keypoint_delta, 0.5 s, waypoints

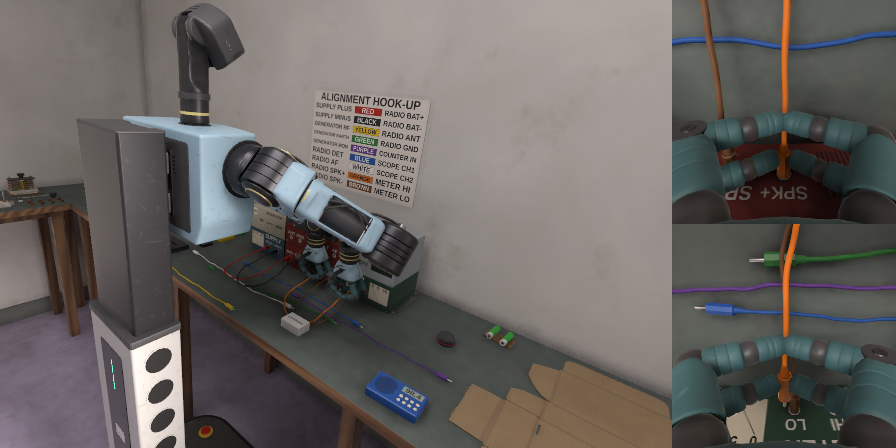R 86 576 976, 3 100 3, -77 0 63, 0, tips 19 -5 107, 19 6 108, -19 11 107, -19 -10 108. L -15 600 1132, 4 100 4, -76 0 64, 0, tips 19 5 107, 19 -6 107, -19 -10 108, -19 11 107. Base. Camera 1403, 3 32 95, 100 -10 0

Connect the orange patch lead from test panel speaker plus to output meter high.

R500500500t500509493i500485488m500485488r500514489 L499501500485499512516499486t500513503i500488503m500492502r500507502 B500500500
